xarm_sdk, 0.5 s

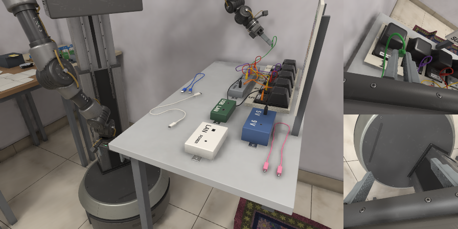R 130 -71 506, -20 6 -98, -76 -64 11, 110. L 268 835 958, 67 36 -64, 61 -76 21, 11. Base. Camera 1084 -253 1239, -76 43 -48, 51 86 -4
right.set_servo_cartesian([130.1, -70.6, 505.8, 173.5, 10.0, -51.0])
right.set_gripper_position(850)
left.set_servo_cartesian([267.6, 835.3, 958.1, 162.0, -47.3, 52.1])
left.set_gripper_position(88)
base.move(0.0, 0.0, 0.0)

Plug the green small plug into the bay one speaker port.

right.set_servo_cartesian([130.1, -70.7, 505.8, 173.5, 10.1, -51.0])
left.set_servo_cartesian([311.9, 845.4, 870.3, 179.3, -44.9, 30.6])
left.set_gripper_position(2)
base.move(0.0, 0.1, 0.0)
